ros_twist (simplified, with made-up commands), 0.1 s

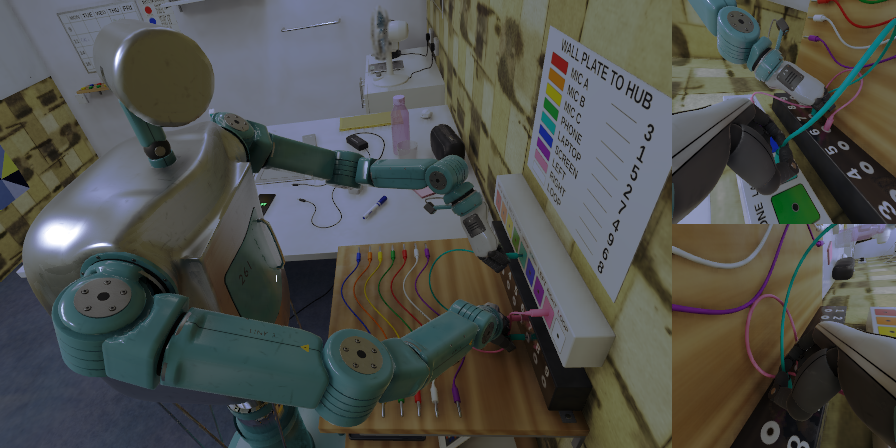R 619 24 26, 64 -8 -76, -2 99 -12, 0, tips 19 36 104, 20 51 107, 6 44 65. L 615 120 168, 63 9 -77, 1 99 13, 0, tips 18 -38 104, 20 -51 106, 6 -44 64. Base. Camera 395 -504 778, -16 78 -60, 99 8 -15

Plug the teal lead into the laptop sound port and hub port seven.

right_twist: {linear: {x: 0.011, y: 0.006, z: -0.007}, angular: {x: 0.00, y: 0.00, z: 0.00}}
right_gripper: {position: 0.001}
right_thumb: {thumb_x: 0.000, thumb_y: 0.000, thumb_z: 0.000}
right_index: {index_x: 0.000, index_y: 0.000, index_z: 0.000}
right_middle: {middle_x: 0.000, middle_y: 0.010, middle_z: 0.001}
left_twist: {linear: {x: 0.006, y: 0.006, z: -0.003}, angular: {x: 0.00, y: 0.00, z: 0.00}}
left_gripper: {position: 0.001}
left_thumb: {thumb_x: 0.000, thumb_y: 0.000, thumb_z: 0.000}
left_index: {index_x: 0.000, index_y: 0.000, index_z: 0.000}
left_middle: {middle_x: 0.000, middle_y: 0.000, middle_z: 0.000}
cmd_vel: {linear: {x: 0.000, y: 0.000}, angular: {z: 0.00}}
